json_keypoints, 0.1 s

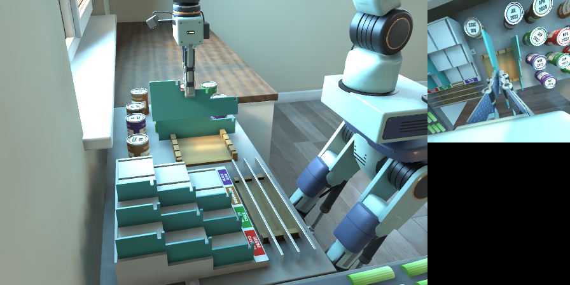R 493 -85 970, 0 1 -100, -1 -100 -1, 3. Base. Camera 635 792 1299, -20 -85 -48, -97 23 0
{"arm": {"points": [492.5, -85.6, 1090.0, 492.7, -73.4, 970.1, 492.4, -96.4, 969.9]}, "base": [0.0, 0.0, 0.000]}

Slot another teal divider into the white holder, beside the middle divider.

{"arm": {"points": [516.2, -34.7, 1105.0, 515.9, -23.9, 985.1, 515.7, -43.9, 984.9]}, "base": [0.0, -0.2, 0.000]}
